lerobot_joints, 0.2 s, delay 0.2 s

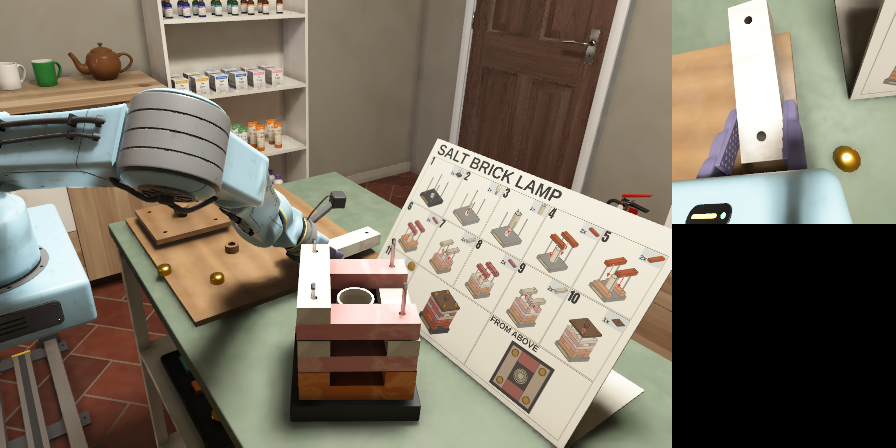R joints 63 75 54 121 25 -47 118, 596 -152 47, 78 3 -63, 5 -100 1, 40. Torso joints 575. Base. Camera 118 -843 544, 51 73 -46, 83 -56 2
{"j1.pos": 63.2, "j2.pos": 74.9, "j3.pos": 54.2, "j4.pos": 120.7, "j5.pos": 24.9, "j6.pos": -46.5, "j7.pos": 117.7, "grip.pos": 55, "t1.pos": 574.7, "forward.pos": 0.0, "left.pos": 0.0, "turn_left.pos": 0.0}

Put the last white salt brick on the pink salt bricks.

{"j1.pos": 70.9, "j2.pos": 65.1, "j3.pos": 56.8, "j4.pos": 120.5, "j5.pos": 18.8, "j6.pos": -24.5, "j7.pos": 109.3, "grip.pos": 42, "t1.pos": 574.9, "forward.pos": 0.0, "left.pos": -0.2, "turn_left.pos": 0.0}
